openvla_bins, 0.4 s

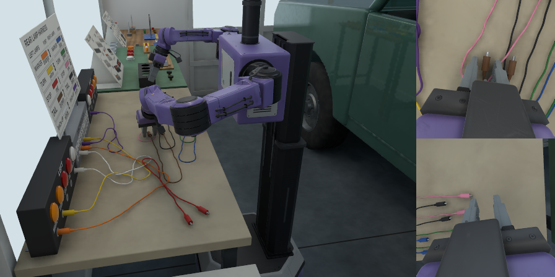R -269 -289 1655, -42 84 35, -18 -45 87, 30. L -230 -25 1362, -18 55 82, 94 -16 32, 30. Base. Camera 626, 0 -89 -46

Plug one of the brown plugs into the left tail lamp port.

128 128 128 128 128 128 82 128 128 128 128 128 128 0 128 128 128
